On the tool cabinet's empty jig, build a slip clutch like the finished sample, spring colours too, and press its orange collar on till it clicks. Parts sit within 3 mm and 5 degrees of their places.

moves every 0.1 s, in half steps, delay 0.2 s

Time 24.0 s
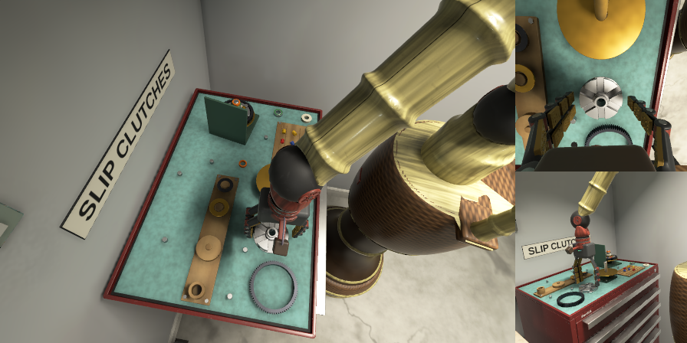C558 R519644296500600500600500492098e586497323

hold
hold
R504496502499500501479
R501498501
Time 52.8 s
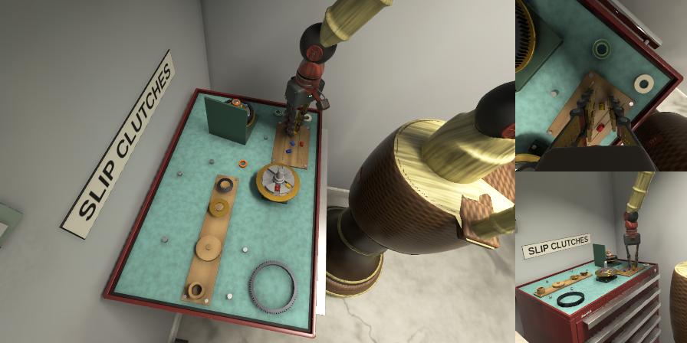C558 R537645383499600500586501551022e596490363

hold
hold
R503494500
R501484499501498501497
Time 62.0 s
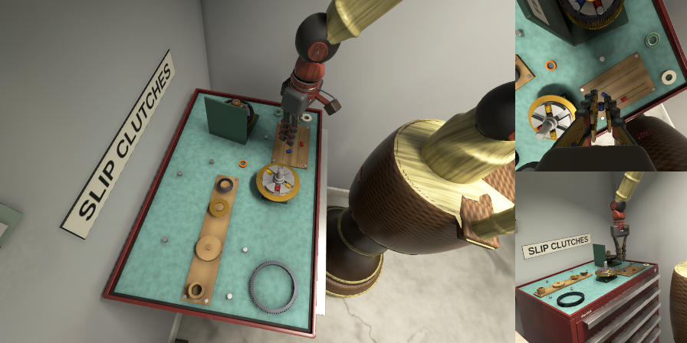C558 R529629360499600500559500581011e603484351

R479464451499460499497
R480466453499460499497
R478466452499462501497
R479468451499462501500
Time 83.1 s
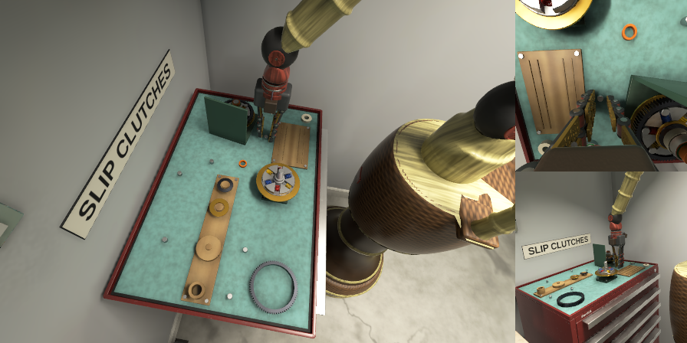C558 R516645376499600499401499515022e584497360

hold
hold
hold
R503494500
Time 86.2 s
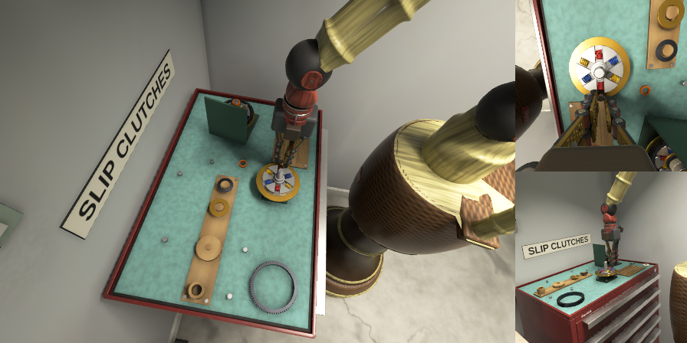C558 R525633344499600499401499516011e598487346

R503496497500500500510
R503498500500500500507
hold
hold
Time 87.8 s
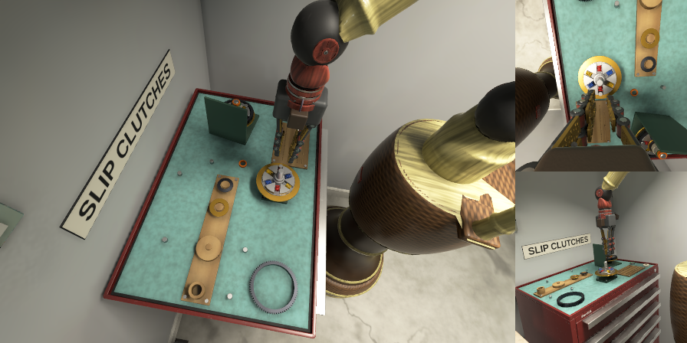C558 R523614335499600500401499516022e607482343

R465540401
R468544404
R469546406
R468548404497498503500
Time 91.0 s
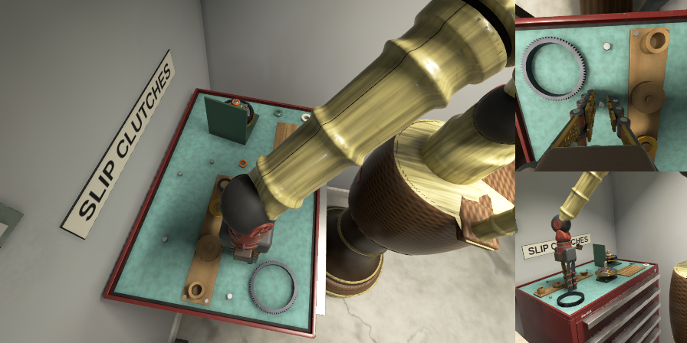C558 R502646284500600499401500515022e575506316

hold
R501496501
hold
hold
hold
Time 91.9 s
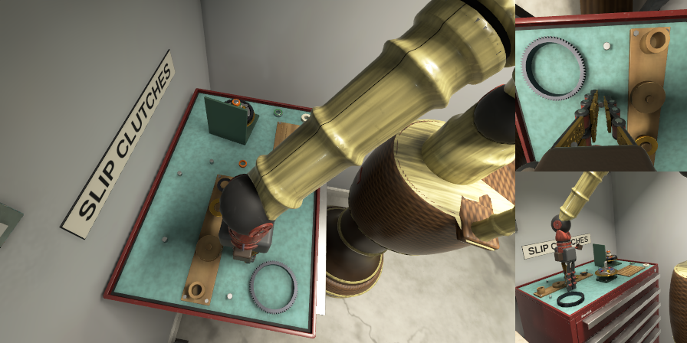C558 R502646284500600499401500515011e575506316

R523454536
R539448565
R552454588
R557466597
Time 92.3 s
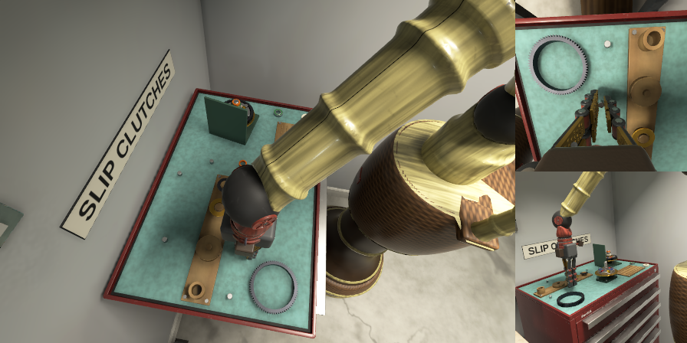C558 R504640287500600499401500515011e579502319

R557476597
R552480591501502499500
R539490568
R525500542
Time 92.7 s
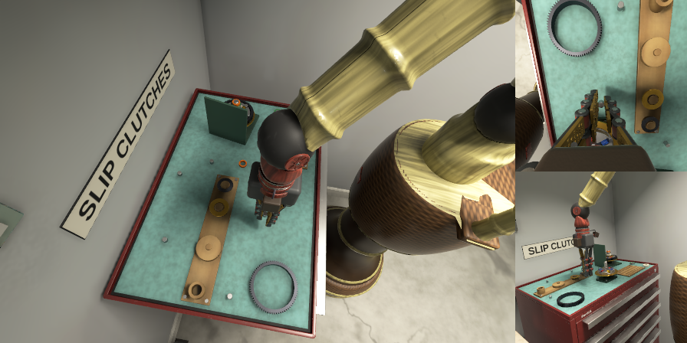C558 R515633305499600498401499515011e590492329

R512504519
hold
R504498502
hold
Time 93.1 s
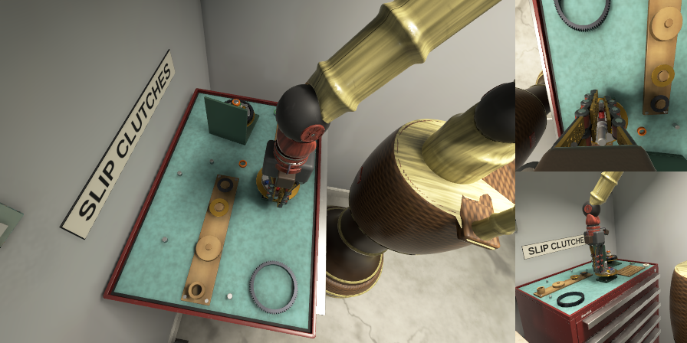C558 R520633315500600499401500516011e594490334

hold
R503496503
hold
R503496503
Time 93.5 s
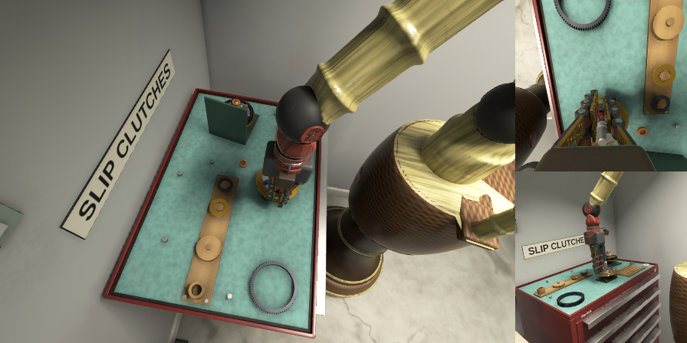C558 R521633315500600499401500516011e594490334

hold
hold
hold
R504498507
R504500513500498500500
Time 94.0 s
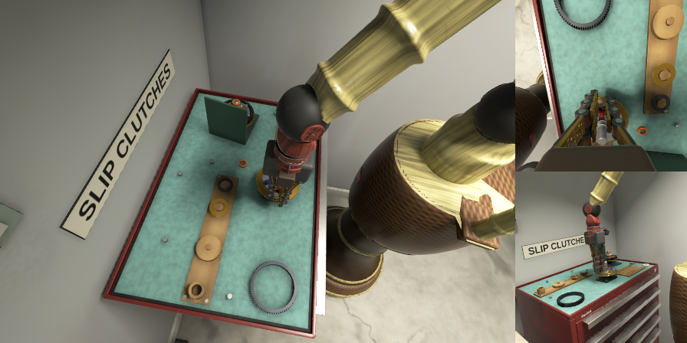C558 R521633315500600499401500516011e594490334

R505500517
R505498517
R505496514
R503496509499500501510
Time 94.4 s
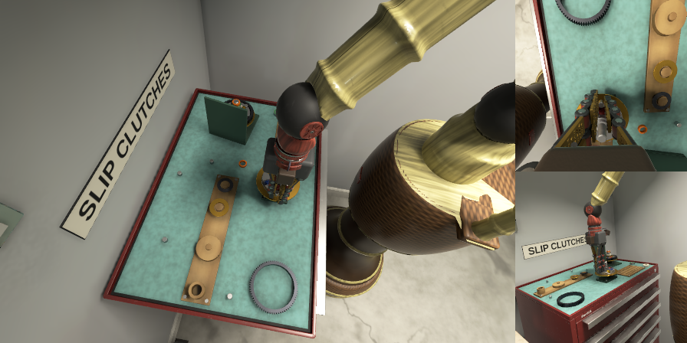C558 R521633318500600499401500515011e594490335

R503496503500500500507
hold
hold
hold
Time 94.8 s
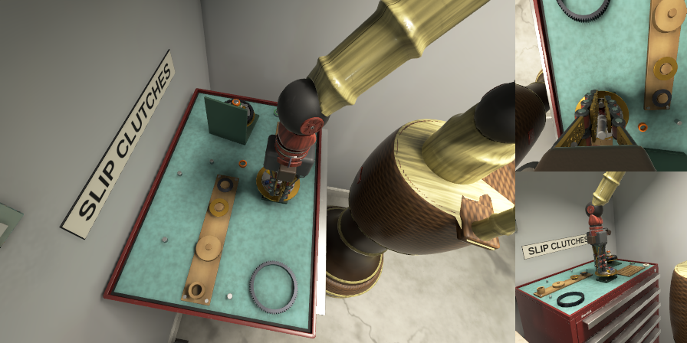C558 R521633319500600499401500515011e595489336

hold
R501494501499500501504
R501484499499502501500
R499474493500504500500
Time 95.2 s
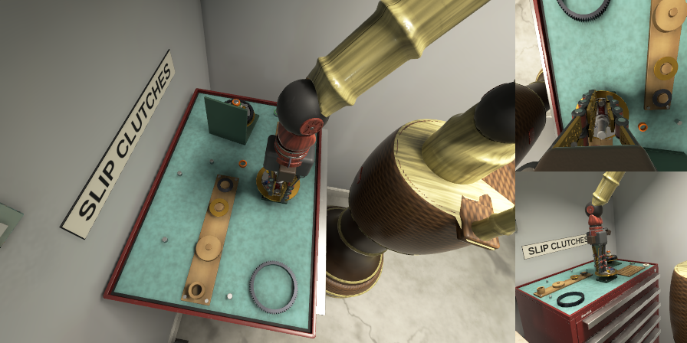C558 R521633319500600499401500515018e595489336

R488468467500506500500
R478474441500508500500
R468488418500510500500
R461502408500510500500
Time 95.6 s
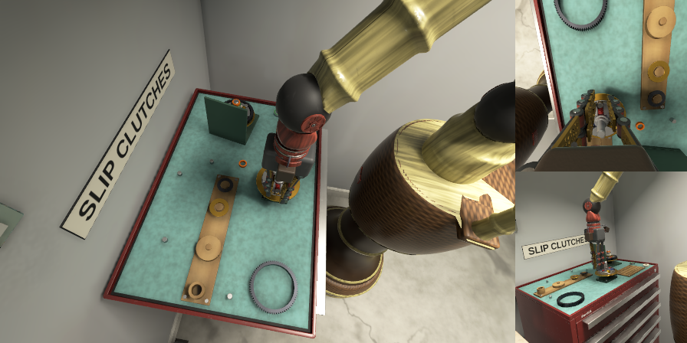C558 R519628315499600499402500518022e596488335

R460510404500512500500
R461512405499512501500
R464510405499512501500
R464508405499512501500
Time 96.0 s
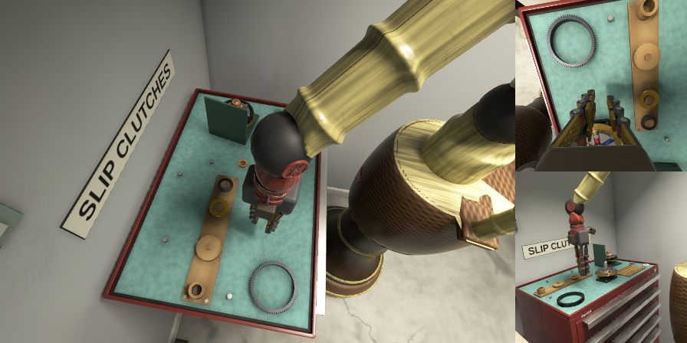C558 R511630296500600500403500526022e589493326

R462510404499512501500
R461512405499510501500
R464518411499510501500
R469524422499510501500
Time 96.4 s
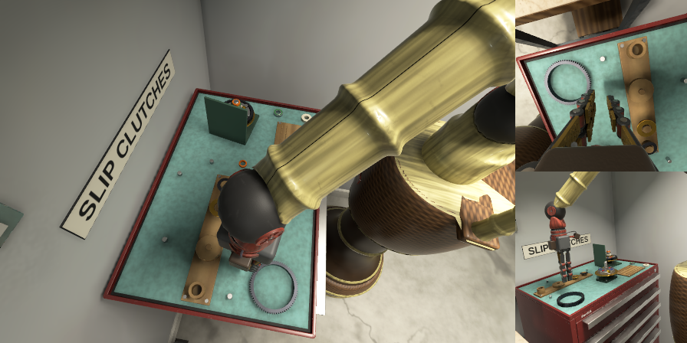C558 R502633276500600500406500534022e581501316

R482526451496508501500
R492524480
R501512499499502501500
R503502503
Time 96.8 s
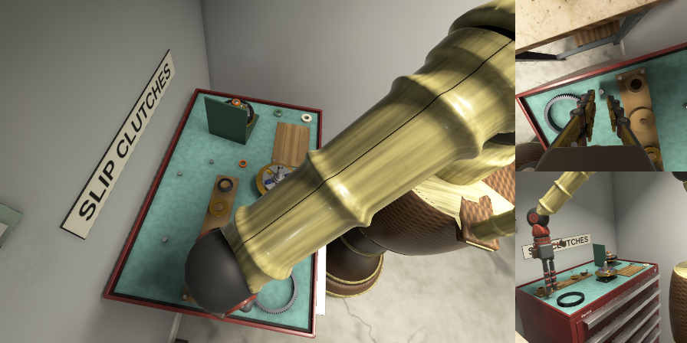C558 R496638262500600499408501539022e574510307

hold
hold
hold
hold
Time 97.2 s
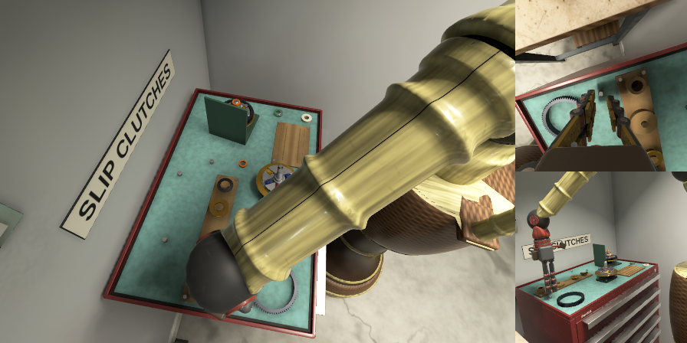C558 R496640262500600499408500540022e573511306

R504502502
R504508502
R504516502
R503522500499500501500
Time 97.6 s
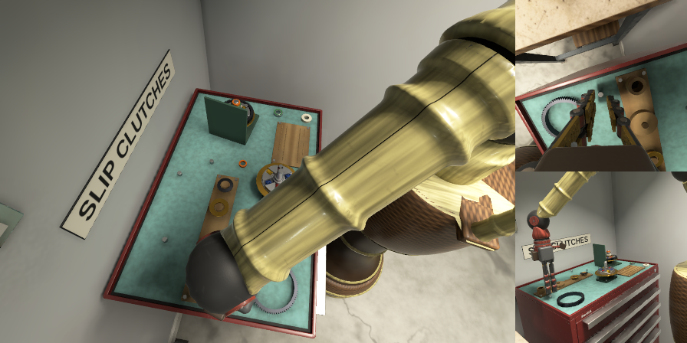C558 R496640262500600499408500540022e573511306

R501520501
R503512503
hold
R504498502
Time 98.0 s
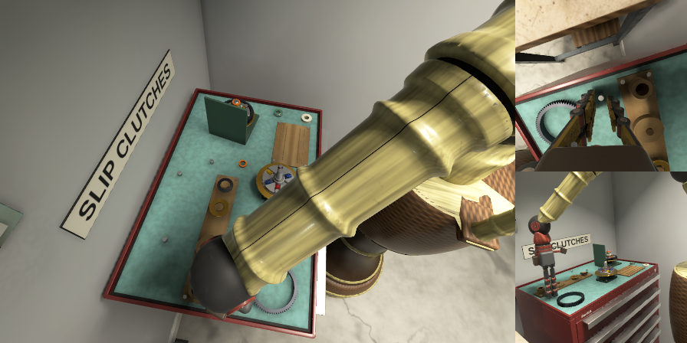C558 R496645262500600499408500540022e572513305

hold
R503496500500500500486
hold
hold
hold
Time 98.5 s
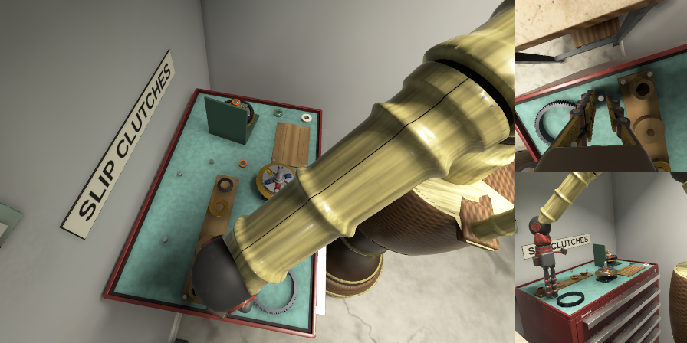C558 R496646262500600499408500540022e571514305

hold
hold
hold
hold
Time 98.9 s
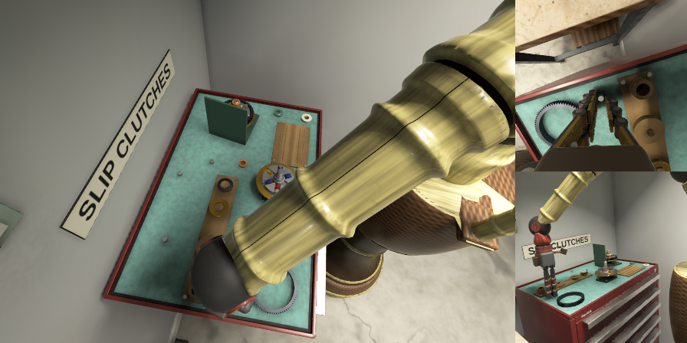C558 R496646262500600499408500540012e571514305

R503494503500500500496
R504482504500504500500
R511468509500508500500
R532454525500514500500
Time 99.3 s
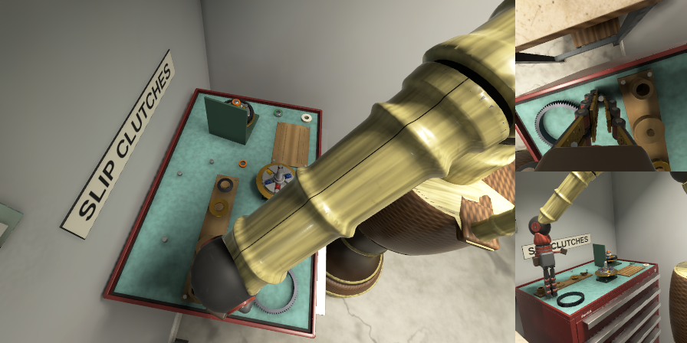C558 R496645262500600499408500540011e571514305

R554450546500518500500
R570456566500522500500
R576468579500526500500
R575478586501528499500
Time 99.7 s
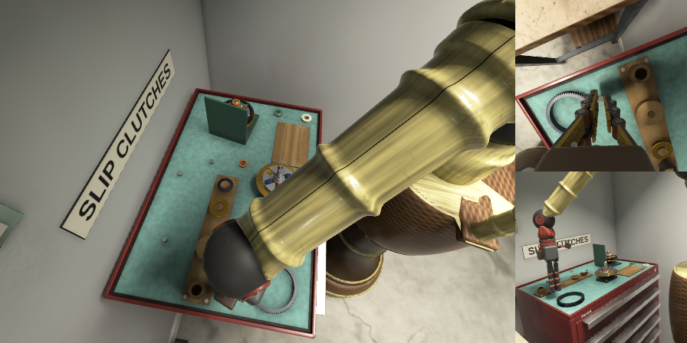C558 R501638266499600499412500548011e577506309

R570478587501526499500
R565478590501526499500
R560478594501526499500
R554476600501528499500
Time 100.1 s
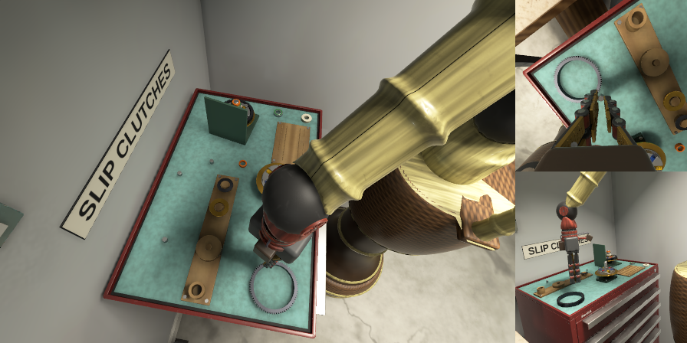C558 R516633283498600498423500563011e590495320

R552476602501528499500
R544478603501528499500
R539478606503526497500
R533480609503526497500
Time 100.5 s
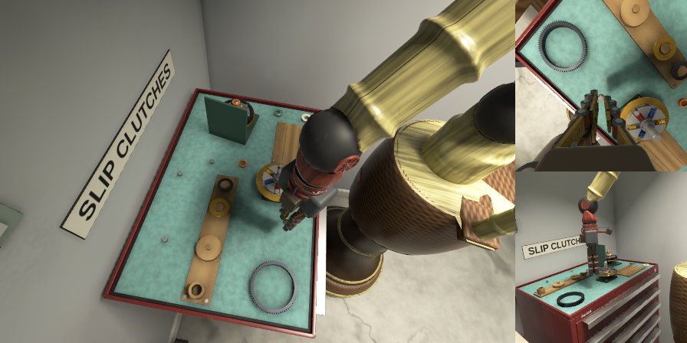C558 R528629302498600498436500577011e601487331

R527486609501526499500
R522506600501524499500
R515524584503522500500
R507534554503518500500
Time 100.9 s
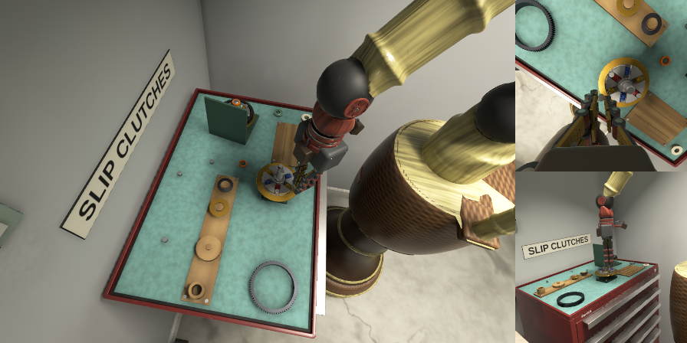C558 R535625324499600498452501588011e610483340

R502532526503512500500
R501520507
hold
hold
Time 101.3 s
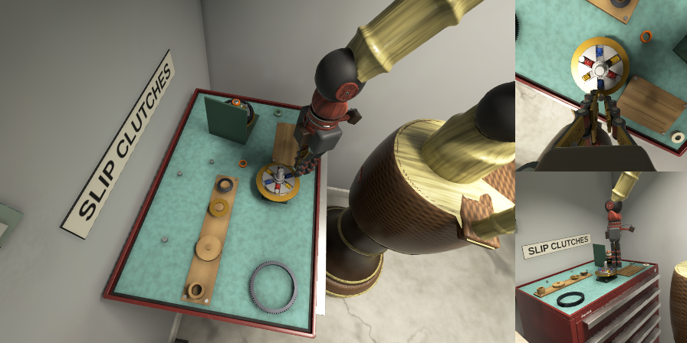C558 R537631336499600499463501593011e608484343

hold
R497498500
R489502497
R486502494
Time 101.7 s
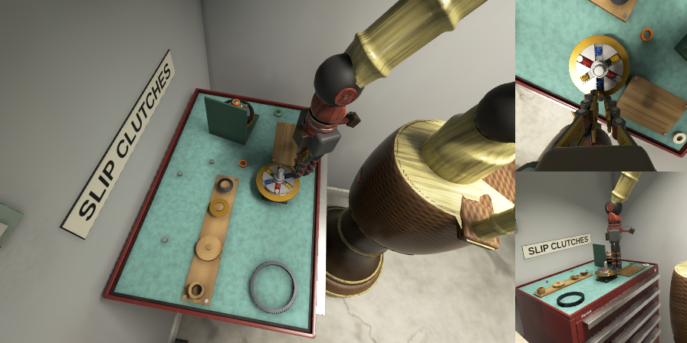C558 R537632336499600500464500593011e607484343

R486498494
R492496497
R500496500499500501510
R504496502499500501507
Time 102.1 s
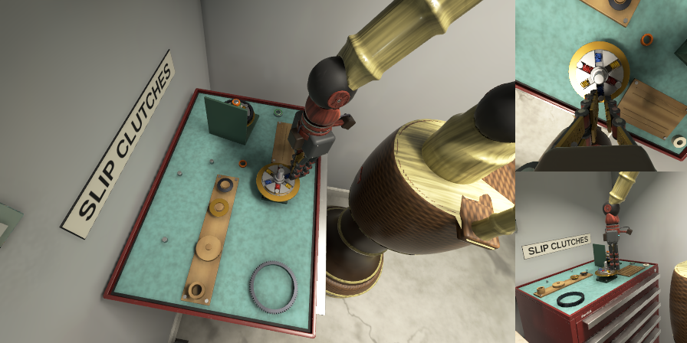C558 R534633335499600500464500593011e605485342

hold
hold
R501498501
hold
